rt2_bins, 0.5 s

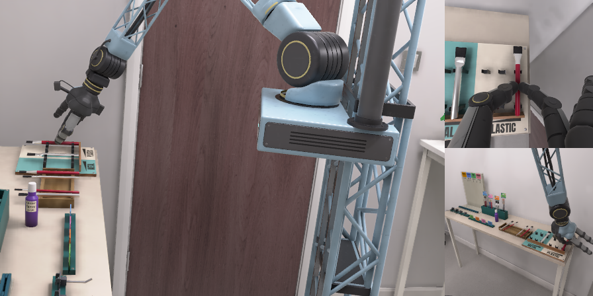R 772 -286 757, 48 3 -88, 24 -97 10, 0, tips 0 -13 176, 30 124 157, 0 8 179, -30 125 157. Camera 203 1550 1310, 3 -96 -28, -99 -7 11

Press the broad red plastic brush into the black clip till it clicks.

0 128 128 113 128 128 128 254 128 130 127 128 123 132 128 121 125 128 119 134
